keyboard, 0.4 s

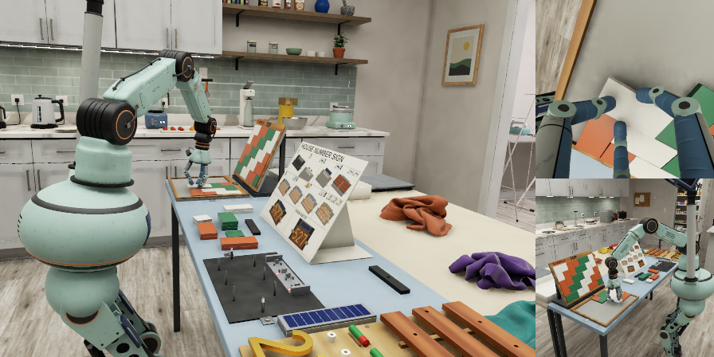R -292 393 1674, -14 99 -4, 95 15 29, 37, tips 0 -21 143, 28 8 146, -28 9 146. Base. Camera 1232, 1 21 98, 100 -3 0

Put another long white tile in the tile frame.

> d2 f3 s2 x15
